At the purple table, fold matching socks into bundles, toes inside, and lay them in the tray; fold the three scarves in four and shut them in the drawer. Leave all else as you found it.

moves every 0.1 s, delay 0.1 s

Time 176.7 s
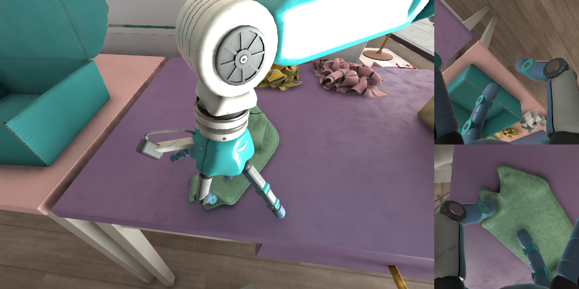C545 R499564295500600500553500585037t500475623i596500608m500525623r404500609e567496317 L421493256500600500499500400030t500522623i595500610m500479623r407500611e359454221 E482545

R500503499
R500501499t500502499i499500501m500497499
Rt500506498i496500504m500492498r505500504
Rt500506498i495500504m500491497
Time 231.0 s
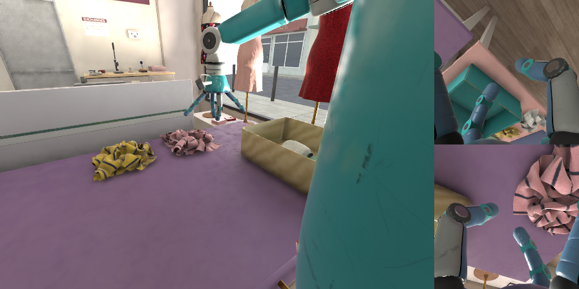C525 R497540403500600499476501597028t500479623i596500608m500520623r404500608e551464360 L423500197500600500563500422030t500522623i595500610m500479623r407500611e399461130 E442525

R501503505500518499500
R500503505501517499500
R500503505501517500500
R501503505500518500500
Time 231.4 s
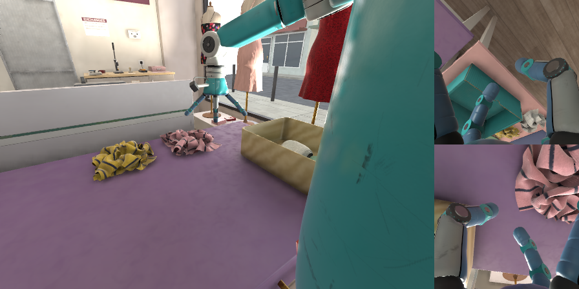C525 R497542405500600500503500600028t500479623i596500608m500520623r404500608e549466360 L423500197500600500563500422030t500522623i595500610m500479623r407500611e399461130 E442525

R500503505500518500500
R500503505500518500500e494501500
R500503505500517500500e493499500
R500503505500517500500e494501500
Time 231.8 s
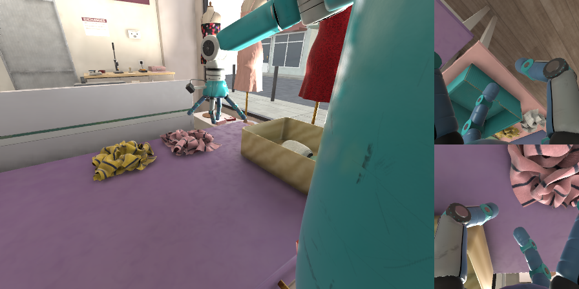C525 R497544407500600500531500595028t500479623i596500608m500520623r404500608e547467361 L423500197500600500563500422030t500522623i595500610m500479623r407500611e399461130 E442525

R500505505501518500500e497505500
R500506505501518501500e497506501
R500507506501517501500
R499507506501517501500
